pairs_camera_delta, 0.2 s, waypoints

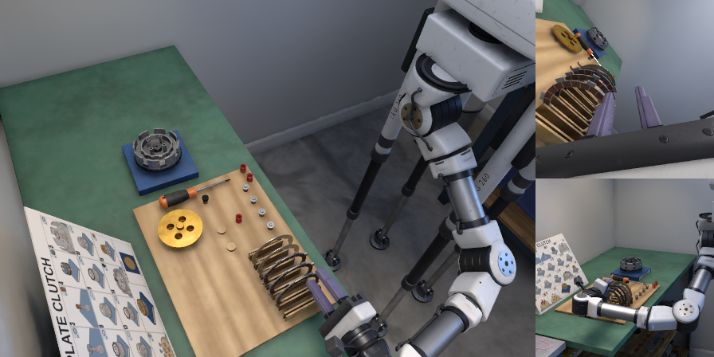R 101 205 835, -51 -68 53, 41 -73 -55, 30. Base. Camera 933, 7 -62 -78

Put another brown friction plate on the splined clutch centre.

position x=+4 y=+20 z=+26 rotation rx=+1.7 ry=+0.8 rz=+0.0 | base forward=+0 left=+0 turn_left=+0.0
